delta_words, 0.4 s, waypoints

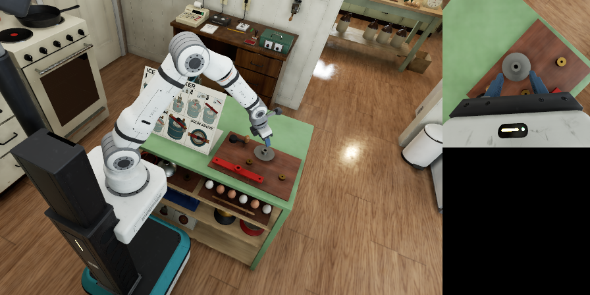R 290 824 832, 38 91 17, 40 0 -91, 56. Base. Camera 1751, 8 73 68, 99 -11 0

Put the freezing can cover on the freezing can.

R right 12 down 56 away 6 cw 1 B500500500
